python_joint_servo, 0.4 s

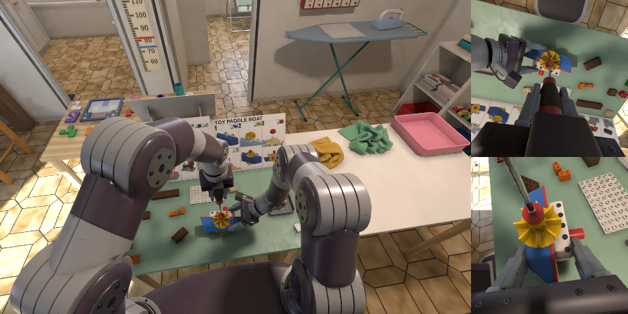R joints 6 36 70 69 90 42 6, 383 -72 70, 13 66 -74, 98 -18 1, 69. L joints -34 19 29 94 -1 38 -146, 385 -29 271, 1 0 -100, 1 100 0, 30. Torso joints 768. Base. Camera 17 -16 900, 63 -12 -77, -19 -98 0
right.servo_j([0.103, 0.632, 1.221, 1.199, 1.563, 0.734, 0.112])
right.gripper.move(0.069)
left.servo_j([-0.594, 0.325, 0.500, 1.639, -0.013, 0.666, -2.548])
left.gripper.move(0.030)
torso.move(0.768)
base.move(0.000, 0.000, 0.000)

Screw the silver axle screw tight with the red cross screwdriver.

right.servo_j([0.104, 0.630, 1.222, 1.201, 1.564, 0.735, 0.112])
right.gripper.move(0.060)
left.servo_j([-0.593, 0.311, 0.496, 1.646, -0.012, 0.678, -2.494])
left.gripper.move(0.021)
